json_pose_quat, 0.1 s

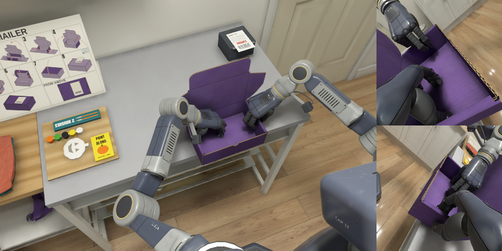R 513 -137 844, 4 1 -100, 0 100 1, 7, tips 16 40 123, 23 61 124, 6 63 123, -10 43 54, -22 41 50. L 537 30 817, 1 -1 -100, -3 100 -1, 61, tips 15 -8 124, 23 -82 125, 6 -85 125, -10 -41 66, -21 -40 59. Base. Camera 36 272 1715, 53 -17 -83, -34 -94 -2
{"right": {"position": [0.513, -0.137, 0.844], "rotation": [0.018, -0.002, 1.000, 0.007], "gripper": 0.007, "thumb": [0.016, 0.040, 0.123], "index": [0.023, 0.061, 0.124], "middle": [0.006, 0.063, 0.123], "ring": [-0.010, 0.043, 0.054], "little": [-0.022, 0.041, 0.050]}, "left": {"position": [0.537, 0.030, 0.817], "rotation": [0.006, -0.015, 1.000, -0.003], "gripper": 0.061, "thumb": [0.015, -0.008, 0.124], "index": [0.023, -0.082, 0.125], "middle": [0.006, -0.085, 0.125], "ring": [-0.010, -0.041, 0.066], "little": [-0.021, -0.040, 0.059]}, "base": [0.000, 0.000, 0.000]}

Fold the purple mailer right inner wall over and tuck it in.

{"right": {"position": [0.512, -0.136, 0.822], "rotation": [0.001, -0.003, 1.000, -0.001], "gripper": 0.000, "thumb": [0.016, 0.047, 0.120], "middle": [0.006, 0.063, 0.124], "ring": [-0.011, 0.043, 0.056], "little": [-0.022, 0.041, 0.051]}, "left": {"position": [0.536, 0.033, 0.804], "rotation": [0.000, -0.011, 1.000, 0.001], "gripper": 0.045, "thumb": [0.013, -0.014, 0.124], "index": [0.024, -0.081, 0.125], "middle": [0.007, -0.086, 0.126], "ring": [-0.010, -0.040, 0.066]}}
